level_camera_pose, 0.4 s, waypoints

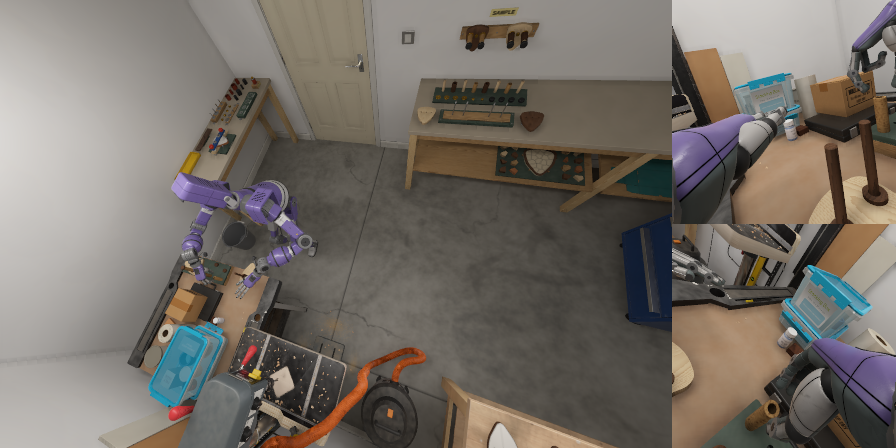R -1161 1404 289, 0 100 0, 8 0 -100, 37, tips 15 21 125, 24 73 125, 6 73 125, -10 40 66. L -912 1463 243, -51 85 -11, 48 39 78, 30, tips 56 -104 74, 27 -144 97, 4 -153 102, -18 -144 97. Base. Camera 1553, -20 90 38, 98 21 0
R210851322500600500508500400037t500500500i500500500m500500500r500500500 L272866311449585489548539578030t500500500i500500500m500500500r500500500 B500500500

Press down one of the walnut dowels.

Rt500499500r500500499 L263868314470589466541544580030i500501500r500499500
